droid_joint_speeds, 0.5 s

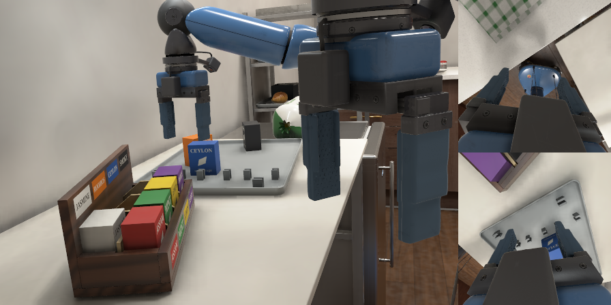R joints 30 20 89 1 -108 -62, 498 -446 123, 3 1 -100, 55 -84 1, 76. L joints -7 24 91 0 -115 7, 562 156 165, 0 0 -100, 0 -100 0, 94. Torso joints 841. Base. Camera 787 418 287, -39 -89 -23, -91 42 -8

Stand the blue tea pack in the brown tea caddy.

[0.42, 0.01, -0.04, -0.03, 0.00, -1.01, 0.20, 0.00, 0.00, 0.00, 0.00, 0.00, 0.00, 0.00, 0.000, 0.000, 0.000, 0.000]
